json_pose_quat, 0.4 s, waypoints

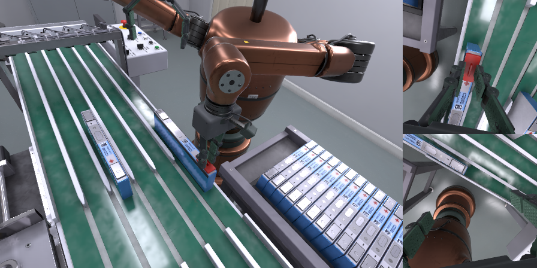R 411 -303 312, 0 0 -100, 0 -100 0, 138. L 658 -98 124, 0 0 -100, 71 -71 0, 20. Camera 1017 -113 577, -70 -2 -71, -15 98 11
{"right": {"position": [0.411, -0.303, 0.312], "rotation": [0.000, -1.000, 0.000, 0.000], "gripper": 0.138}, "left": {"position": [0.658, -0.098, 0.124], "rotation": [0.002, 0.924, 0.382, 0.000], "gripper": 0.020}}

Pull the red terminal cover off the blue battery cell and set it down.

{"left": {"position": [0.657, -0.098, 0.125], "gripper": 0.000}}
